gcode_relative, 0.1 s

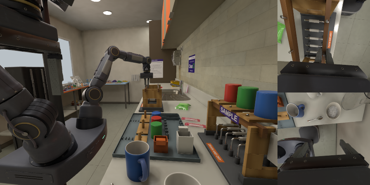R 260 -383 304, 0 0 -100, 0 -100 0, 110. L 383 584 185, 0 0 -100, -100 0 0, 11. Base. Camera 470 -573 341, -14 97 -18, 99 13 -3

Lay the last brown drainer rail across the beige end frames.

T2 G91 G1 X-0.1 Y0.0 Z-1.0 A-0.1 B-0.1 C0.0 S23.1
